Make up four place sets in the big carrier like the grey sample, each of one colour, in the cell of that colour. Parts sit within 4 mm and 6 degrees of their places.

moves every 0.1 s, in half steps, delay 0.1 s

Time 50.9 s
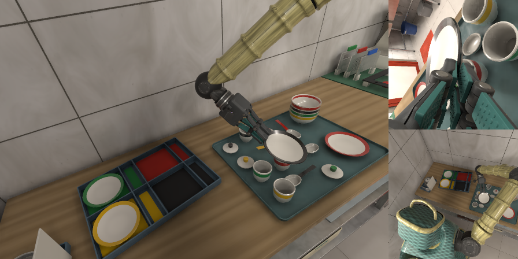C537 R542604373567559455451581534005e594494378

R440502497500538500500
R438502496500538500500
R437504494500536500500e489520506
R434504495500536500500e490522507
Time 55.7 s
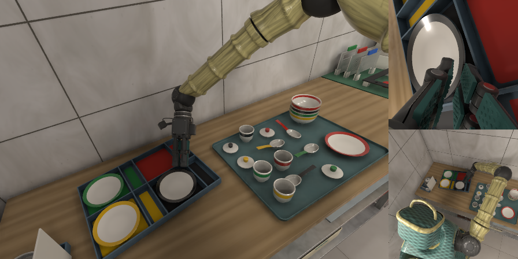C537 R476626373489572432511569571012e571510379

R575468514503486499500e557466506
R597472519504480500514e561466505
R604480522504476500500e560466503
R607484521504474500500e558470502
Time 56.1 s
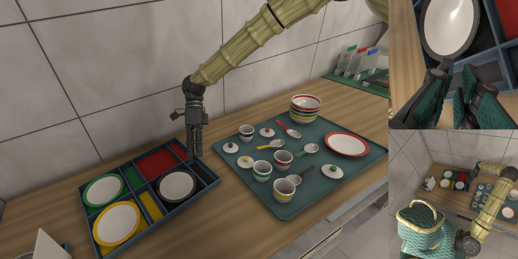C537 R492619377496574433504567574016e582503380

R606488519505472498500e555472500
R607490520505470498500e553476500
R608492522504468500500e552476497
R608494522505468498500e550478496
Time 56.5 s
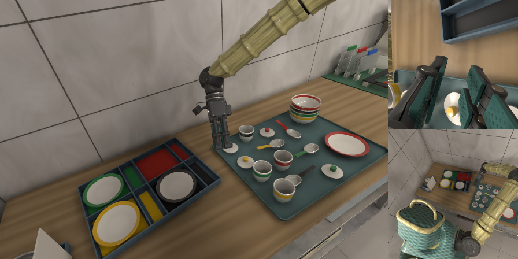C537 R515617381509576436488564576026e596497380

R608496522505466498500e553478495
R607498522506464501500e551478494
R608500522506464501500e553480493
R608500522506464501500e556482492
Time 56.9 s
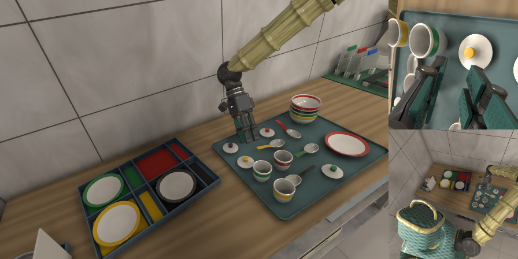C537 R539616386523579443469561573026e608492379

R608502522506466501500e559484491
R608504522504466500500e562484488
R607506521504468502500e562488488
R605508521504470502500e569492487
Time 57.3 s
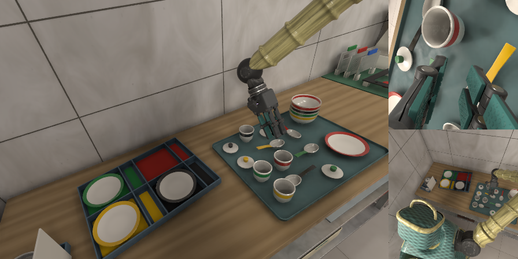C537 R563617391535582454450558565026e623488377

R607510522504472502500e572496486
R607514521504474502500e570498485
R604518523504474502500e568502485
R598522522504478500500e563506487
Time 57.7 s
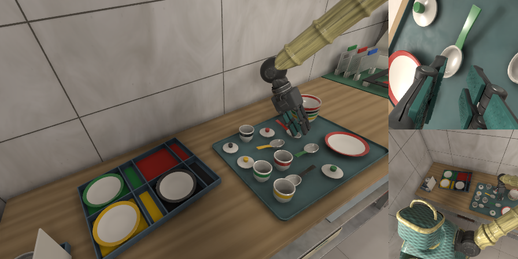C537 R590620396542584465435554553026e643488373

R579526516503484499500e548510491
R554524511502488501500e533510495
R528514506
hold
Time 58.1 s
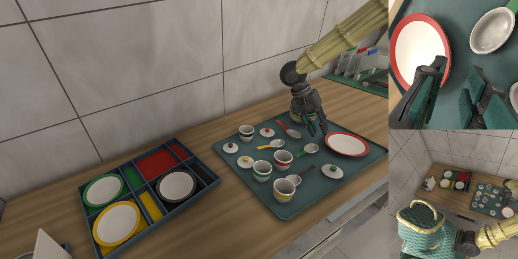C537 R604625399544585471429552546026e651490371

hold
hold
R506508492
R513518486
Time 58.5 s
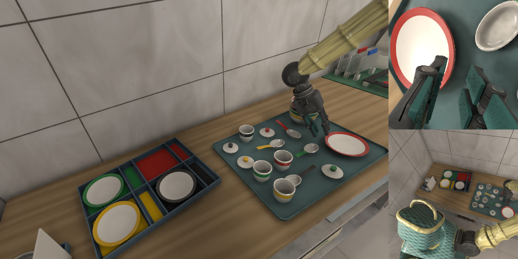C537 R605625399544585472428553546026e651490371

R515522487
R513520490
R508516493
R507514494e503510503
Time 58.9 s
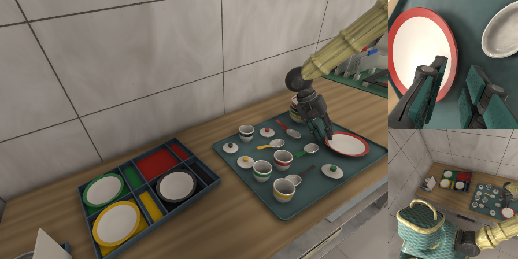C537 R608630397544585472428553546026e652491371

R504510495e503510503
R504506495e501506503
Re499502502
hold
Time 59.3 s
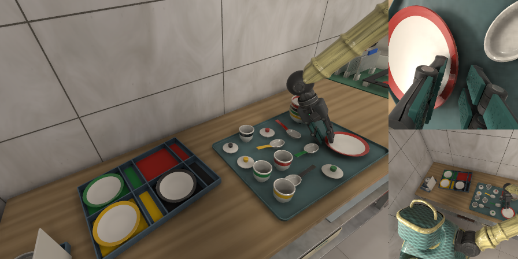C537 R609632396544585472428553546026e653493372

R498498499500500500474
hold
hold
hold
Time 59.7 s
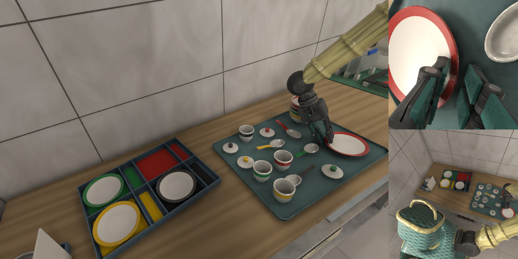C537 R610632396545585472429553546013e653492372

R500502500500500500500
R500492500499500497500
R498480499496500494500
R497470501491500485500e467490505
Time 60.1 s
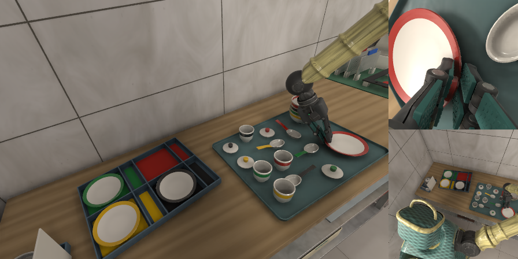C537 R610631396546583470430555545011e651492372

R496464500485500476500e444494512
R495458502482500472500e430494515
R495454502482500472500e431492513
R496450498485500476500e445488506
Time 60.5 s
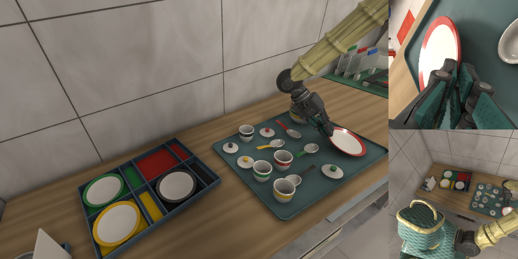C537 R609623396559571462440570539005e640490375

R498452499488500482500e463486499
R498468499e481490498
Re494496499
R500498500499500497500
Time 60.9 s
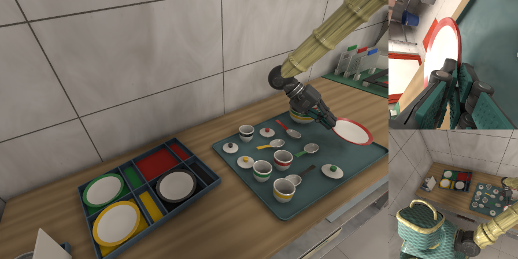C537 R609614396568559456450580532005e632487375

hold
R495496498
R478486495500506500500
R458476492500514500500e487496501
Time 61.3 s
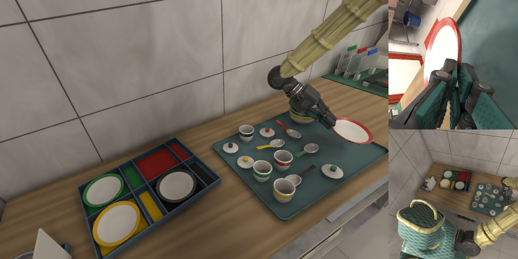C537 R608614396568559456451581532005e631487375

R437476489500524500500e481500503
R422480487500532500500e473506506
R418482487498536499500e473510507
R419486485498538499500e474510508
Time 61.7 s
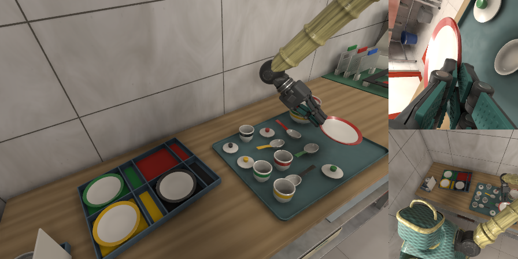C537 R596609394560559446457581540005e627487375

R421490486500538500500e479510508
R424492488500538500500e484510506
R427494487500540500500e489510506
R431494489500540500500e494508504
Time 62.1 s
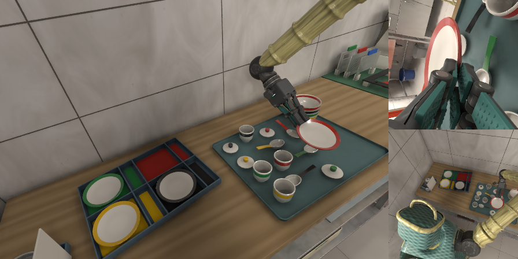C537 R578607392542559431470581550005e621489377

R432496489500538500500e498508504
R435496488499538502500
R439496490499538502500
R441498491500538500500
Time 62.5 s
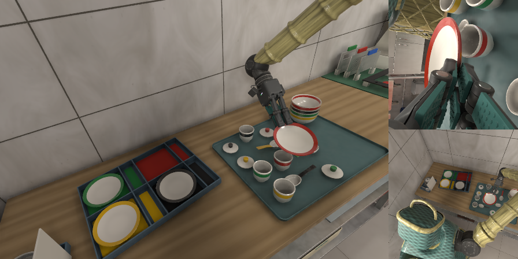C537 R563606389521559422486581557005e620491378

R441500491500540500500e511504500
R441498491500540500500e519506502
R442498492500538500500
R444498492499538502500
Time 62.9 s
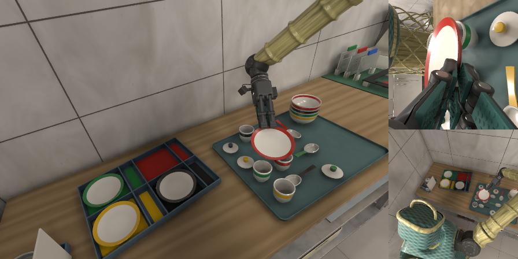C537 R550606388498559419503581559005e621491378

R444500492499540502500
R446500493500540500500
R446500493500540500500
R443500494502540501500e523500497
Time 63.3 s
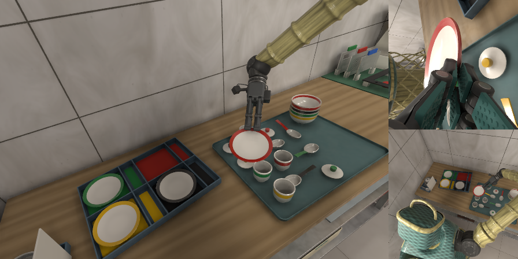C537 R538606386475559423520581555005e624490378

R444500492502538501500
R446500493499538502500
R445502495499538502500
R444502492500538500500
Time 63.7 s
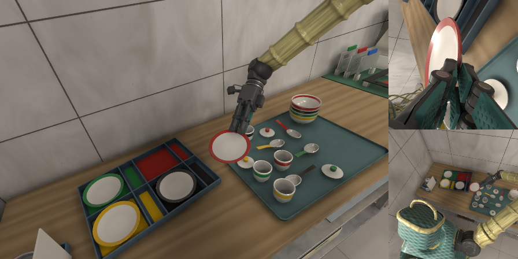C537 R525606385454559434535581548005e627490377

R442502492502540501500
R442504493502540501500
R442504493499538502500e511512505
R438504492499538502500e509520509
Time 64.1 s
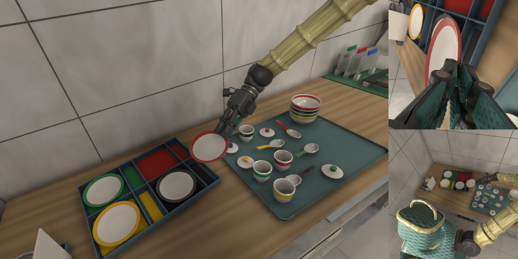C537 R512607384437560451548580536005e627489376

R437506494500540500500
R433506492502540501500
R430506490501538503500e493530515
R430510490499538502500e493546521
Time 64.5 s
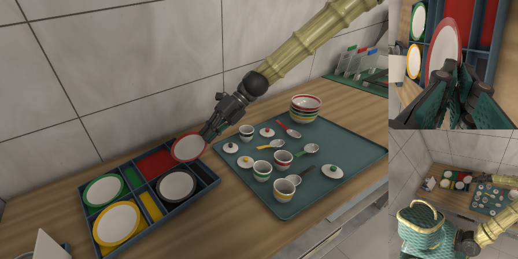C537 R498608383425560471556580521005e627493378

R428512490500538500500
R428514490502536501500
R432516491501534503500
R435518493499532502500
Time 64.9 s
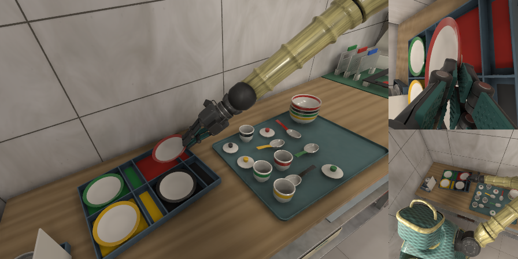C537 R481611380420560493560580505005e624505384

R442518493499528502500
R450518493501522503500e491612520
R467514496501514503500
R487508501501508503500
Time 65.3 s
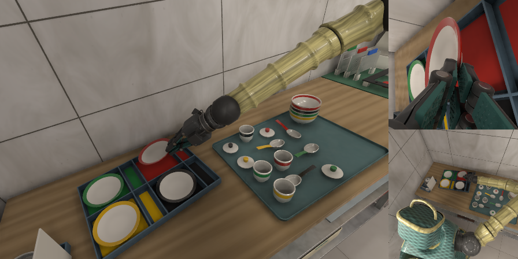C537 R468615379421560510560580492005e621528389

R498500499
hold
hold
hold
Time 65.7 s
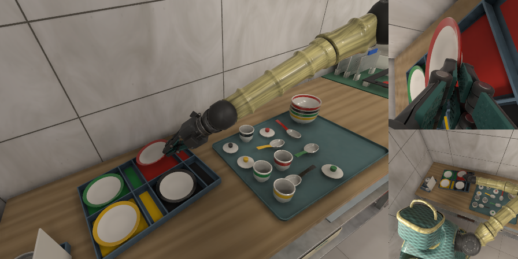C537 R467616379421559513559580491005e621534390

R493512501501498503500
R489526504e498544504
R497534503500500496500e497540503
R504538500498500490500
